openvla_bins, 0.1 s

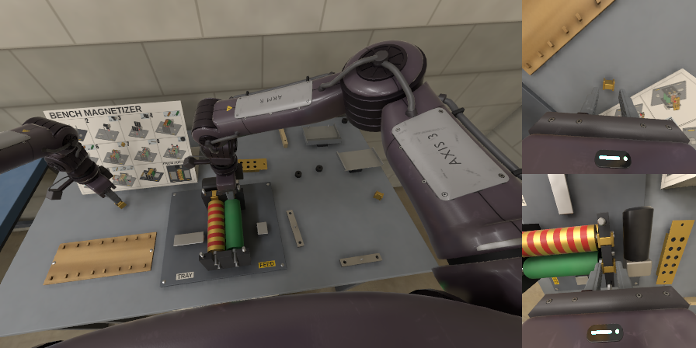R -94 53 653, 0 59 81, -13 -80 58, 25. L -499 76 714, 0 59 81, -85 -43 31, 37. Base. Camera 1510, 0 -59 -81

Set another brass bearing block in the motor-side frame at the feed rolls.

128 128 128 128 128 128 92 128 128 128 128 128 128 85 128 128 128
